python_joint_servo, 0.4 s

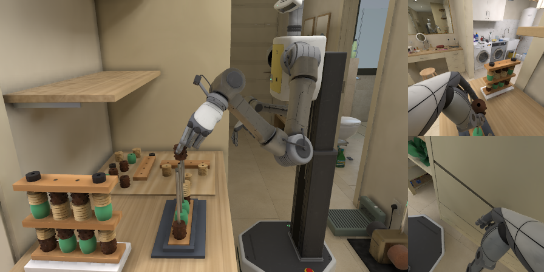R joints -34 17 -26 140 -3 -88 20, 223 -246 842, -38 0 -93, 93 2 -38, 104, tips 9 -10 133, 25 112 135, 7 113 135, -11 113 131. L joints 9 36 25 118 11 -98 79, 524 630 1129, 53 -11 -84, -15 -99 4, 18, tips 15 -27 134, 17 -74 135, 7 -48 68, -11 -47 60. Torso joints 858. Base. Camera 446 1361 1400, 2 -95 -31, -100 -2 -1
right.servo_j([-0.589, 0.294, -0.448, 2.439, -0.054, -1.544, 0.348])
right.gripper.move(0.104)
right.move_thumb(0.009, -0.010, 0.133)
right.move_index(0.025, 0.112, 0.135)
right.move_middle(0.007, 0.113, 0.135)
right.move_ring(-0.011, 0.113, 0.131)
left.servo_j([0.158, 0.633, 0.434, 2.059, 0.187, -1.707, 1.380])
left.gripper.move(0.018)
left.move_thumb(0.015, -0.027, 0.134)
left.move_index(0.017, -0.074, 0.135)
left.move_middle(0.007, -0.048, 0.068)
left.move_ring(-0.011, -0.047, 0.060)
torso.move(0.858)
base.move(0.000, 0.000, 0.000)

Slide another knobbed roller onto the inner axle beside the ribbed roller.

left.servo_j([0.139, 0.612, 0.427, 2.050, 0.170, -1.671, 1.380])
left.gripper.move(0.003)
left.move_thumb(0.019, -0.053, 0.126)
left.move_index(0.020, -0.050, 0.127)
left.move_ring(-0.011, -0.046, 0.060)
